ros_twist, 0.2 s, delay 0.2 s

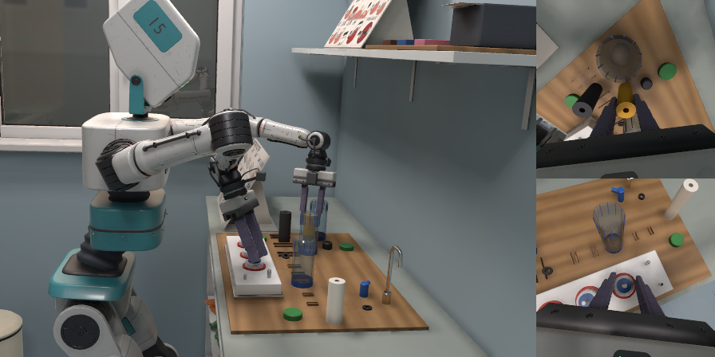R 394 -160 88, 37 -20 -91, -47 -88 0, 44. L 583 138 91, -8 -16 -98, 90 -43 0, 37. Base. Camera 252 -1618 619, 11 97 -22, 99 -10 5

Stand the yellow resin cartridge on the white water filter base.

right_twist: {linear: {x: 0.119, y: -0.161, z: 0.076}, angular: {x: 0.10, y: 0.27, z: 0.04}}
right_gripper: {position: 0.052}
left_twist: {linear: {x: -0.001, y: -0.002, z: 0.230}, angular: {x: 0.00, y: 0.00, z: 0.00}}
left_gripper: {position: 0.028}
cmd_vel: {linear: {x: 0.000, y: 0.000}, angular: {z: 0.00}}
